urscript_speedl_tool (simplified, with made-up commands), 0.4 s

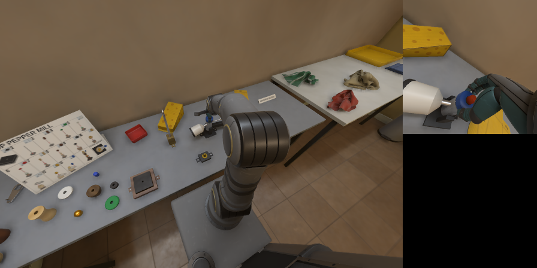R 43 517 514, 1 100 -1, -3 1 100, 33, tips 13 17 104, 21 62 105, 4 63 105. Base. Head -26 52. Camera 637, 0 79 62, 100 0 0

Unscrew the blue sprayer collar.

speedl(in_tool([0.000, 0.000, -0.001, 0.00, 0.00, -1.18]), a=5)
rq_move(198)
set_thumb([0.000, 0.000, 0.000])
set_index([0.000, 0.000, 0.000])
set_middle([0.000, 0.000, 0.000])
set_base([0.000, 0.000, 0.000])
set_head([0.00, 0.00])
